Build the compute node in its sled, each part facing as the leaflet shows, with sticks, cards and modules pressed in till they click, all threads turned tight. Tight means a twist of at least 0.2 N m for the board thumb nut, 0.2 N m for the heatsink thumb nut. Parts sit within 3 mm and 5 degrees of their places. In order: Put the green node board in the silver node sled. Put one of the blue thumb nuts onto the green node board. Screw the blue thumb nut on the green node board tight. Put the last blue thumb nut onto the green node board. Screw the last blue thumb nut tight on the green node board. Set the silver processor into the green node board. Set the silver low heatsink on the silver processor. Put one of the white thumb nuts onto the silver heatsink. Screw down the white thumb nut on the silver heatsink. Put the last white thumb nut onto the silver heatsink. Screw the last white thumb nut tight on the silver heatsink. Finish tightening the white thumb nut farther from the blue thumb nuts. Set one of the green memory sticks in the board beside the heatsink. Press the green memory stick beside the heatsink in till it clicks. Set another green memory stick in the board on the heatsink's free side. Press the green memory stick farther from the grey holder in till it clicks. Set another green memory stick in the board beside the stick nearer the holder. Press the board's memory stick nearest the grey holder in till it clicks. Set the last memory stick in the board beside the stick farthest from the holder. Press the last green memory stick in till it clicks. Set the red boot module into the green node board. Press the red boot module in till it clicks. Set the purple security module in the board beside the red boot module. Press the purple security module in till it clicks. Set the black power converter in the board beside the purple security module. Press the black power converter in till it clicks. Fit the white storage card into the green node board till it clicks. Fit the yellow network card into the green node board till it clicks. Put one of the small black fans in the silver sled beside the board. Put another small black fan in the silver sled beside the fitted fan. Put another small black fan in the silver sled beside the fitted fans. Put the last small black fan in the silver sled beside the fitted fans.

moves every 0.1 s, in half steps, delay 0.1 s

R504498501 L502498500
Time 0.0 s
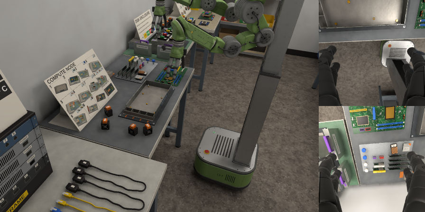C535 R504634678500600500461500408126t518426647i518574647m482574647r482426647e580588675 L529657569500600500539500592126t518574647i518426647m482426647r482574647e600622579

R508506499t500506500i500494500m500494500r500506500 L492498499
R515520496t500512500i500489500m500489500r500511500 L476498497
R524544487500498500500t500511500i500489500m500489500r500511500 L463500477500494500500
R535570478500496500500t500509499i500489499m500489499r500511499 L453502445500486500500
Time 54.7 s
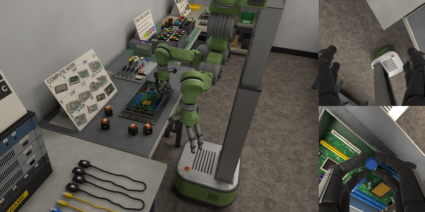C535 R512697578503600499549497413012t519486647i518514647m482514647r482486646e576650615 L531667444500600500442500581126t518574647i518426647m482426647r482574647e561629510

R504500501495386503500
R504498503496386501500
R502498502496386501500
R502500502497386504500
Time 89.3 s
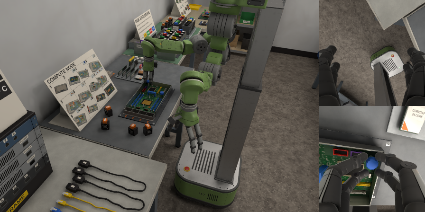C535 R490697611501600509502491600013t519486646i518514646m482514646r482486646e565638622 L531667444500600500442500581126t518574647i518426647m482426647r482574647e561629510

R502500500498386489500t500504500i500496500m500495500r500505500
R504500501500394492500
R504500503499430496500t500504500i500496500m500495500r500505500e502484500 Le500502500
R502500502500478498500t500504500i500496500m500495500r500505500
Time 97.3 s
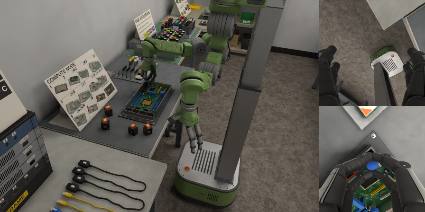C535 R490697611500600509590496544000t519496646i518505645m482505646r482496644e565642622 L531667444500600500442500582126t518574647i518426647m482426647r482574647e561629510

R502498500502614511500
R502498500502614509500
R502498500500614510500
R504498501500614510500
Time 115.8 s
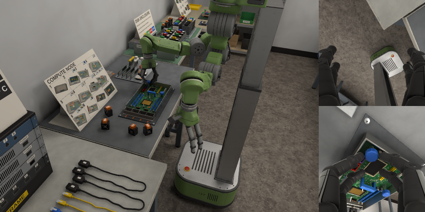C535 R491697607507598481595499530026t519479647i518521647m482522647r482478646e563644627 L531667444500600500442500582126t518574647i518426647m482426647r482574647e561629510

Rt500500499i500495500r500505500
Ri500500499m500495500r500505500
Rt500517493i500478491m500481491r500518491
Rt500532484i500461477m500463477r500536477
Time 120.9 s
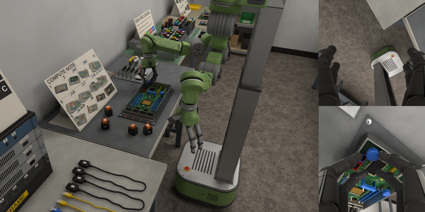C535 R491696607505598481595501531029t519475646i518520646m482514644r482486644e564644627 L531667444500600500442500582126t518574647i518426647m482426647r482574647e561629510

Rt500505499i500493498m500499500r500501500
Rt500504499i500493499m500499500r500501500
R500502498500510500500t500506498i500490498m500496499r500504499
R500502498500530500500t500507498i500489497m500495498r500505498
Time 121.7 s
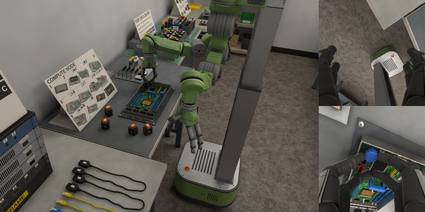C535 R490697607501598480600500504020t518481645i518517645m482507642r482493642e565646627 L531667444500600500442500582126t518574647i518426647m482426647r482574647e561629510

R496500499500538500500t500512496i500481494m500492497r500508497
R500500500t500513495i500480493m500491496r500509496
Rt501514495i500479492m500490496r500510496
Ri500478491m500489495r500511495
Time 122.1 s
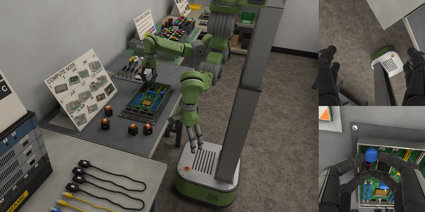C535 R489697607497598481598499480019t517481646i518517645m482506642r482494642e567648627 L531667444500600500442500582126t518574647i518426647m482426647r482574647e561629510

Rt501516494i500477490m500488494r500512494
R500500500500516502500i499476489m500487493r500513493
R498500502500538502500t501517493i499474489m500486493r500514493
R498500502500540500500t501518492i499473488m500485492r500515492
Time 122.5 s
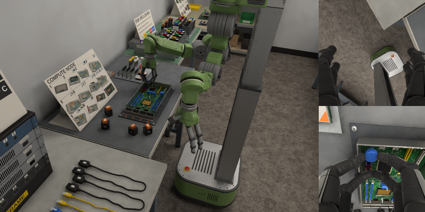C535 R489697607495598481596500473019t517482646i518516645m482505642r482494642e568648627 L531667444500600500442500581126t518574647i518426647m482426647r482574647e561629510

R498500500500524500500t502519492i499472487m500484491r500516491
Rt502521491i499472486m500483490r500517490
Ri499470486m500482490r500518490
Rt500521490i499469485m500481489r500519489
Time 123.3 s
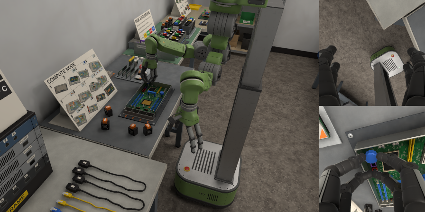C535 R488697608490598483584500446017t517482646i518515645m482505642r482495642e570650627 L532667444500600500442500582126t518574647i518426647m482426647r482574647e561629510

Rt502525487i499465480m500476484r500524485
Rt502526487i498465480m500475484r500524484
Rt502527486i498464479m500474483r500525483
Rt501514494i499480492m500486493r500514493
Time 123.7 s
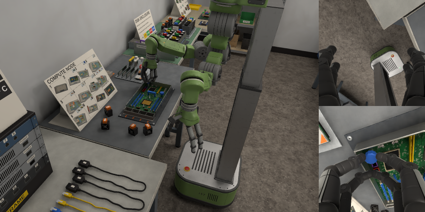C535 R488697608489598484581500442017t517482646i518515645m482505642r482495642e570650627 L532667444500600500442500582126t518574647i518426647m482426647r482574647e561629510

Rt499500500i500499500m500499500r500500501
Rt500499500i500501500m500501500r500499500
Rt500499500i500501500m500501500r500499500
Rt500499500i500501500m500501499r500499499
Rt500498500i500501500m500502500r500498500
Rt500496500i500502500m500503500r500497500
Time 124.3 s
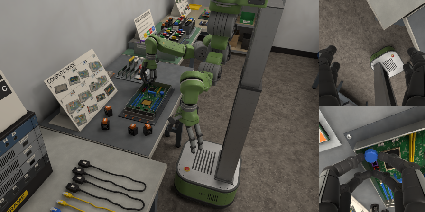C535 R488697607489598484581500441023t517480646i518519646m482508643r482493643e570650627 L531667444500600500442500581126t518574647i518426647m482426647r482574647e561629510

Rt500495500
hold
Rt499496500
Rt499496501
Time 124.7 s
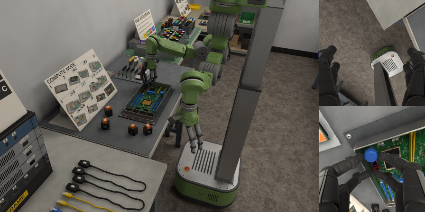C535 R488697607489598484581500441027t517478645i518520646m482510643r482490643e570650627 L532667444500600500442500581126t518574647i518426647m482426647r482574647e561629510

hold
Rt500495501
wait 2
R500484502
R499466504500504500500t500492502i500502500m500506501r500494501
R492452517501522496500t501490501i500509501m500517503r500483503
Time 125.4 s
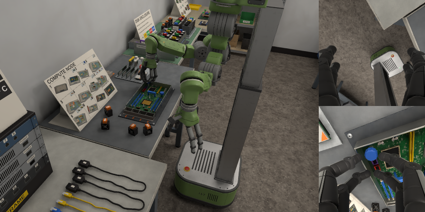C535 R488695608489598484580500440031t517474646i518520646m482510643r482490643e570650627 L531667444500600500442500581126t518574647i518426647m482426647r482574647e561629510

R485448534500542490500i500513501m500521503r500479503
R478464547501560486500t501496500r500483503
R475488552501570484500t501500500m500510501r500490501
R472498556503574484500r500495501
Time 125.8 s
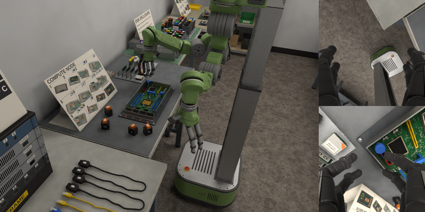C535 R484687615492599488554495416051t518465647i518532647m482530646r482470646e564646628 L531667444500600500442500582126t518574647i518426647m482426647r482574647e561629510

R472498556505576487500r500497500
R472498556507576487500i500501500m500502500
R472502556508574489500
R475516550508568491500
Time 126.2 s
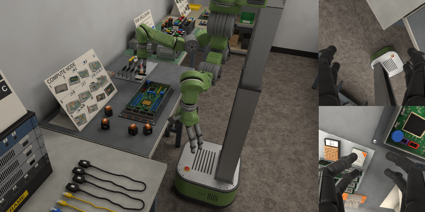C535 R476687629498600496493496400052t518466647i518534647m482534646r482466647e553640631 L531667444500600500442500582126t518574647i518426647m482426647r482574647e561629510

R479532543507558495500
R489538526504536499500
R498534510502514500500
R504520503
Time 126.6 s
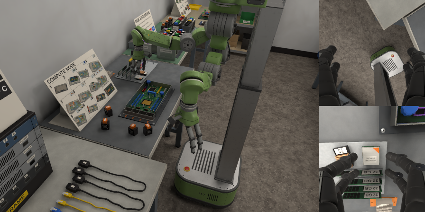C535 R473695635501600500464500407052t518466647i518534647m482534646r482466647e549640633 L531667444500600500442500582126t518574647i518426647m482426647r482574647e561629510

hold
hold
hold
R502510502
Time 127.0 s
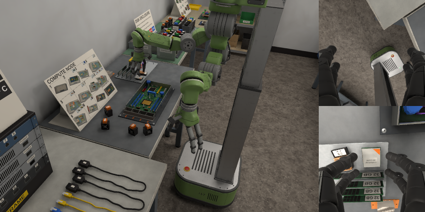C535 R473695635500600500464500407052t518466647i518534647m482534646r482466647e550640633 L531667444500600500442500581126t518574647i518426647m482426647r482574647e561629510

R502522502500498500500
R502530502
R502534500500498500500
R502530500
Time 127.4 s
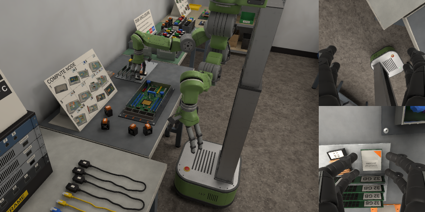C535 R473701635501600500465500406052t518466647i518534647m482534646r482466647e550641633 L531667444500600500442500582126t518574647i518426647m482426647r482574647e561629510

R502522500
R502510500500500502500
hold
hold
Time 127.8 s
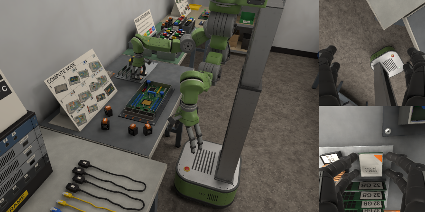C535 R473705635500600500466500406052t518466647i518534647m482534646r482466647e550641633 L531667444500600500442500582126t518574647i518426647m482426647r482574647e561629510

hold
Rt500505500i500495500m500495500r500505500
hold
Rr500505500
Rt500505499i500493499m500493499r500507499
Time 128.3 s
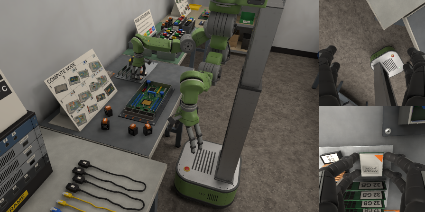C535 R473705635500600500466500406044t518470647i518530647m482530646r482470647e550641633 L531667444500600500442500581126t518574647i518426647m482426647r482574647e561629510

Rt500514496i500480494m500481495r500520494
Rt500522492i500469488m500470489r500531488
R504494503t500518494i500474491m500475491r500525491
R504484503t500512497i500482495m500483495r500517495
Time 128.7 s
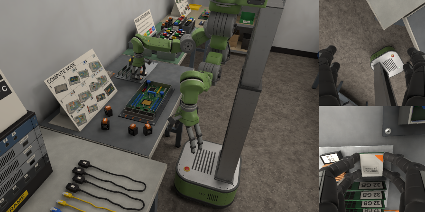C535 R473704635500600500466500406038t518473646i518527646m482527646r482473646e550641633 L531667444500600500442500582126t518574647i518426647m482426647r482574647e561629510

R502478500t500504499i500493499m500494499r500506499
R502476500t500501500i500497500m500498500r500502500
R502480500t500502500i500496500m500496500r500503500
Rt500505499i500492498m500493498r500507498
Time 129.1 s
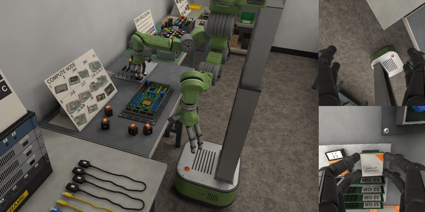C535 R473700635500600500466500406041t518472646i518529647m482529646r482472646e550641633 L531667444500600500442500582126t518574647i518426647m482426647r482574647e561629510

Rt500507498i500489497m500490497r500510497
Ri500490498m500491498r500509498
Rt500506499i500492498m500492498r500508499
R502490500t500505499r500507499
R502474500
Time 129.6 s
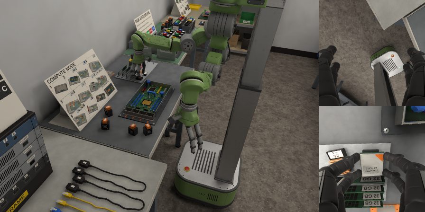C535 R473700635500600500466500406040t518472646i518528646m482528646r482472646e550641633 L531667444500600500442500581126t518574647i518426647m482426647r482574647e561629510

R506454491i500493498m500493498
R510438471t500504499i500494499m500494499r500506499
R514444444498500500500m500495499
R521472417r500505499
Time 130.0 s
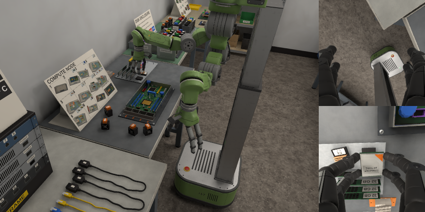C535 R474690631500600500466500406041t518472646i518528646m482528646r482472646e550639630 L531667444500600500442500582126t518574647i518426647m482426647r482574647e561629510

R524492401r500506499
R525498397498500500500
R525498399
R526500401498498502500
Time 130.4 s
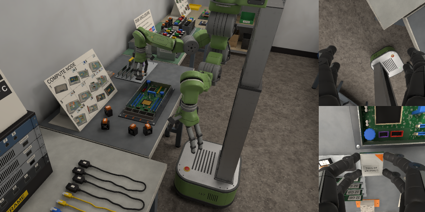C535 R478688612500600499466499406041t518472646i518529646m482528646r482472646e553641624 L531667444500600500442500581126t518574647i518426647m482426647r482574647e561629510

R525498399496498501500
R525498399
R525496399
R527500397498500502500
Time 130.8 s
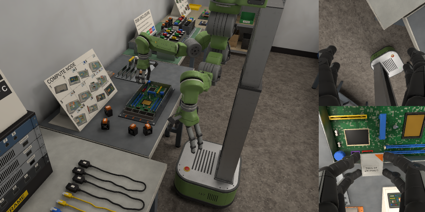C535 R483688590500600498466498406041t518472646i518529646m482528646r482472646e555641615 L531667444500600500442500582126t518574647i518426647m482426647r482574647e561629510

R524502401496500501500
R524508405
R519524426
R513548458498498502500
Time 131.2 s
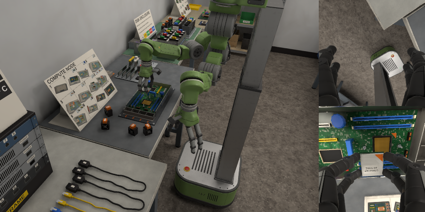C535 R488689567500600496466497406041t518472646i518529646m482528646r482472646e556640605 L531667444500600500442500581126t518574647i518426647m482426647r482574647e561629511

R508556483
R503546496498500502500
R501528504
R501512504
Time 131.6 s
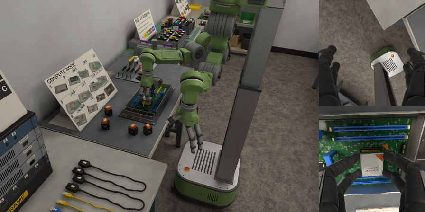C535 R490699561499600496467496406041t518472646i518529646m482528646r482472646e557641603 L531667444500600500442500582126t518574647i518426647m482426647r482574647e561629511

hold
hold
hold
R502500502498500502500
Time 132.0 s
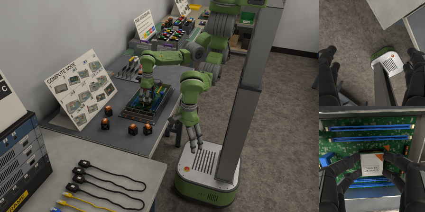C535 R489701561499600495467495406041t518472646i518529646m482528646r482472646e557642603 L531667444500600500442500582126t518574647i518426647m482426647r482574647e561629511

R502504502
R502508502
R502508502
hold
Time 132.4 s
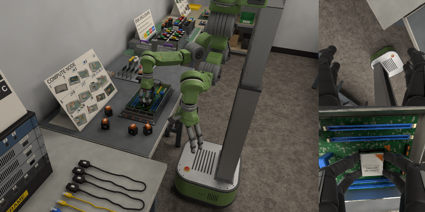C535 R489703561499600494467494406041t518472646i518529646m482528646r482472646e557642604 L531667444500600500442500581126t518574647i518426647m482426647r482574647e561629511

hold
Rt500503500i500495499m500496499r500504499
Rt500501500i500498500m500499500r500501500
Rt500499500i500501500m500501500r500499500
Rt500499500m500501500r500499500
Rt500498500i500502500m500502500r500498500
Rt500497500i500503500m500503500r500497500
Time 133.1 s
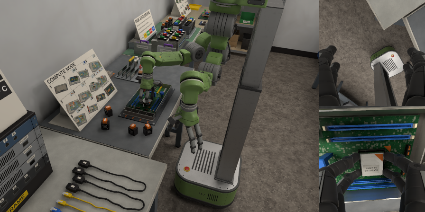C535 R489703561498600495467494406043t518471647i518530647m482530646r482471646e557642604 L531667444500600500442500581126t518574647i518426647m482426647r482574647e561629511

Rt500496500i500504500r500496500
hold
Rm500502500
hold
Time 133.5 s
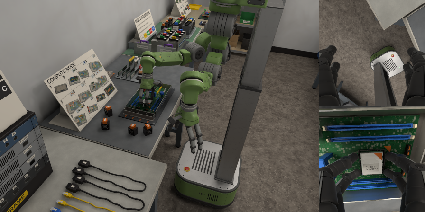C535 R489703561498600494467494406050t518467646i518533647m482532646r482467646e557642604 L531667444500600500442500581126t518574647i518426647m482426647r482574647e561629511

Rr500499500
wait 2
R502486500
R502470500
R504464501
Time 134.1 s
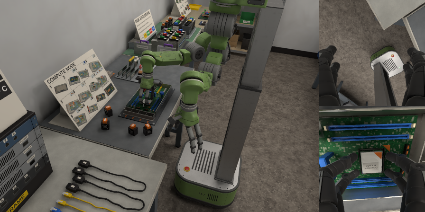C535 R489701561498600494467494406051t518467646i518533647m482533646r482466646e557642604 L531667444500600500442500581126t518574647i518426647m482426647r482574647e561629511

R504468501
R502480500
hold
hold
